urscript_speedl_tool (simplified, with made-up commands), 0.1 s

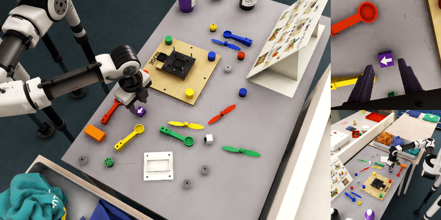R -146 842 491, 0 100 0, 62 0 78, 41. Base. Camera 896, -6 87 49, 100 7 0

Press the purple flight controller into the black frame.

speedl(in_tool([0.000, 0.000, 0.000, 0.00, 0.00, 0.00]), a=5)
rq_move(160)
set_base([0.000, 0.000, 0.00])
